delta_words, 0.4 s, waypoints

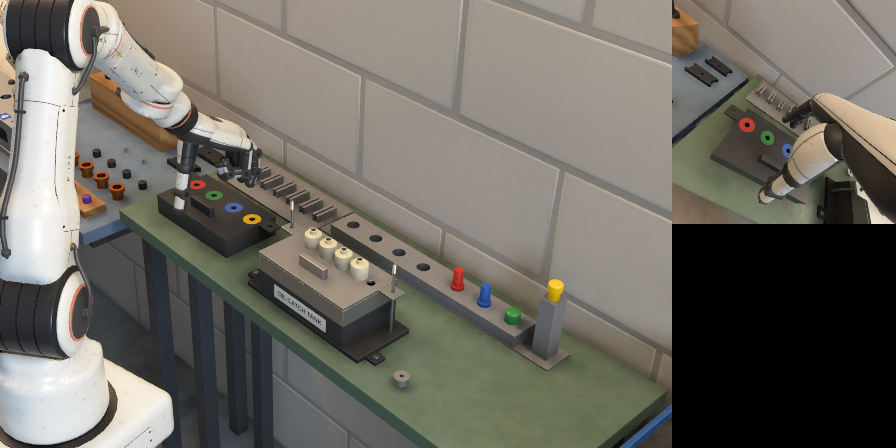R -207 984 1631, 0 100 0, 72 0 70, 136, tips 21 -12 176, 34 145 178, 9 145 178, -14 57 94, -30 55 85. Base. Camera 1059, 1 54 84, 100 -2 0

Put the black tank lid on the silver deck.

R right 2 down 41 near 2 tipaway 0 close 1t500500500i500500500m500500500r500500500l500501499 B500500500
